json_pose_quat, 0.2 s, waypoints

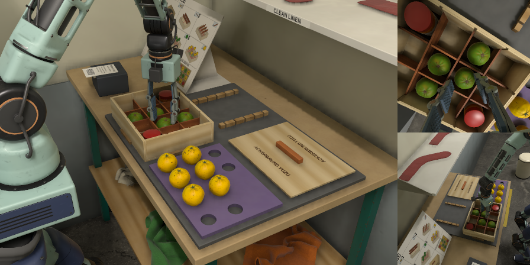R 433 220 80, 0 0 -100, 70 -72 0, 50. Base. Camera 3 -767 700, 41 74 -54, 87 -49 0
{"arm": {"position": [0.433, 0.220, 0.080], "rotation": [0.002, -0.927, -0.376, -0.002], "gripper": 0.050}, "base": [0.000, 0.000, 0.000]}

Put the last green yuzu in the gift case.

{"arm": {"position": [0.432, 0.220, 0.080], "rotation": [0.002, -0.927, -0.374, -0.001], "gripper": 0.033}}
